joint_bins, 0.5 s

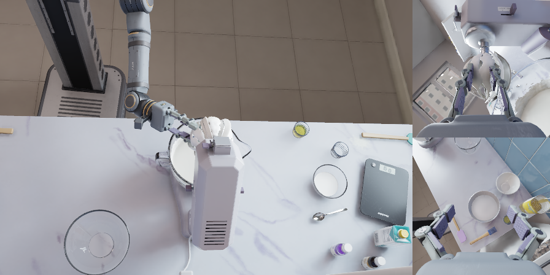R joints 41 22 73 56 -100 125, 634 -238 1142, 24 59 -77, 88 -48 -9, 106. L joints -7 22 80 -105 -64 -115, 490 530 1097, 53 74 40, 62 -2 -79, 31. Torso joints 881. Camera 910 464 2082, -38 10 -92, -4 99 12

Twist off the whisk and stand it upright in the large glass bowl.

128 128 128 128 128 128 255 99 153 170 176 147 131 0 128
